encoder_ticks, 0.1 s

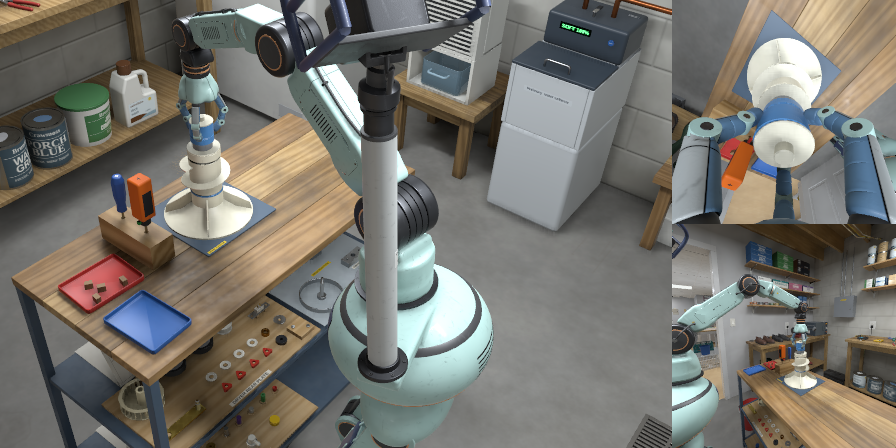R joints 24 42 66 2 68 165, 567 -252 1043, 0 0 -100, -99 17 0, 51, tips 0 -34 146, 29 16 146, -28 16 146. Torso joints 311. Base. Camera -331 1098 2045, 29 -72 -63, -92 -40 3
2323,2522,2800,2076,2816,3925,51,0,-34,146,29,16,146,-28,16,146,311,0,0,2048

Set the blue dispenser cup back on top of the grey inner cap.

2323,2522,2799,2076,2816,3924,37,0,-33,145,27,16,145,-26,14,145,311,0,0,2048
